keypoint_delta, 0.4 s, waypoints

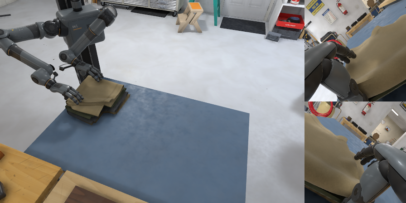R -459 829 869, 39 91 -15, 84 -42 -34, 96, tips 18 -10 122, 29 106 123, 6 107 125, -18 107 121. L -388 829 1053, 39 91 -15, -84 42 34, 96, tips 17 13 122, 29 -106 123, 6 -107 125, -18 -107 121. Base. Camera 1701, 0 70 72, 100 0 0

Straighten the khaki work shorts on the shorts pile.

R504500499501500500501500499t500502500i500500500m500501500r500500500 L508500497500500500500500500t500499500i500500501m500500500r500500500 B500500500
